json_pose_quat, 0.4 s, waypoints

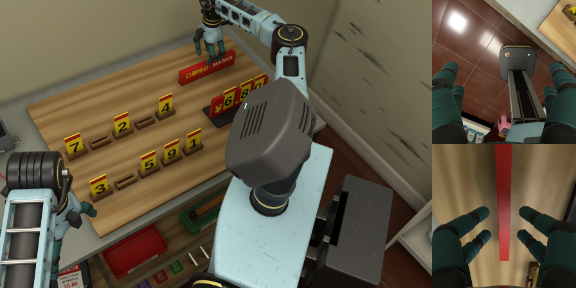R 393 -657 101, 0 0 -100, -82 57 0, 37, tips 18 -26 131, 19 27 131, -19 27 131, -19 -27 131. L 377 162 333, 0 0 -100, 0 -100 0, 112, tips 19 66 131, 19 -66 131, -19 -66 131, -19 66 131. Base. Camera 61 410 1115, 14 -58 -80, -93 -35 9
{"right": {"position": [0.393, -0.657, 0.101], "rotation": [0.001, 0.463, -0.886, -0.001], "gripper": 0.037, "thumb": [0.018, -0.026, 0.131], "index": [0.019, 0.027, 0.131], "middle": [-0.019, 0.027, 0.131], "ring": [-0.019, -0.027, 0.131]}, "left": {"position": [0.377, 0.162, 0.333], "rotation": [0.000, 1.000, 0.001, 0.000], "gripper": 0.112, "thumb": [0.019, 0.066, 0.131], "index": [0.019, -0.066, 0.131], "middle": [-0.019, -0.066, 0.131], "ring": [-0.019, 0.066, 0.131]}, "base": [0.000, 0.000, 0.000]}

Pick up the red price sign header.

{"right": {"position": [0.393, -0.658, 0.059], "rotation": [0.001, 0.463, -0.886, 0.001], "thumb": [0.018, -0.027, 0.131]}, "left": {"position": [0.378, 0.162, 0.333]}}
